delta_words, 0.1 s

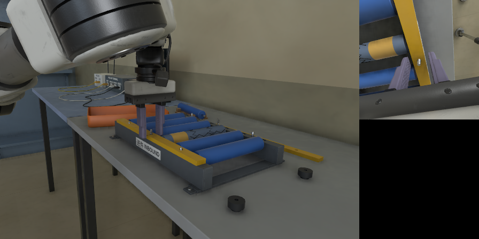R -65 179 607, 1 100 -1, -82 0 -58, 35. Base. Camera 1043, 0 24 97, 100 -2 0

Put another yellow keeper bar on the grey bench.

R down 2 tipaway 0 B500500500
